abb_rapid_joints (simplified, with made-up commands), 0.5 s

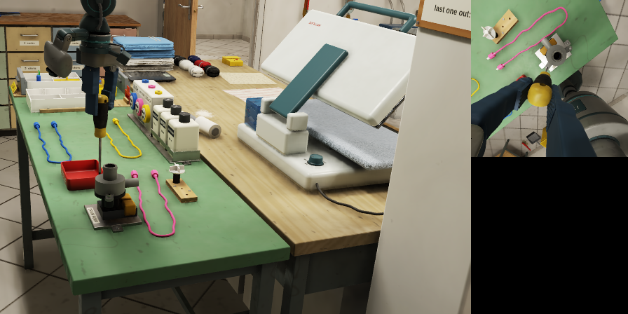R joints 11 8 123 0 51 -130, 418 -73 252, -4 1 -100, -87 -49 3, 31. Torso joints 246. Base. Camera 75 -1369 640, 46 82 -35, 88 -46 8
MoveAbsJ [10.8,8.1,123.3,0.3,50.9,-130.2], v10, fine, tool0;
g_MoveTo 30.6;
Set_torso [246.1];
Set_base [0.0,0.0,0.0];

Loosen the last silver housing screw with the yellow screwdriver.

MoveAbsJ [11.0,8.2,123.5,-1.8,50.4,-166.3], v20, fine, tool0;
g_MoveTo 0.1;
Set_base [0.2,-0.1,0.0];
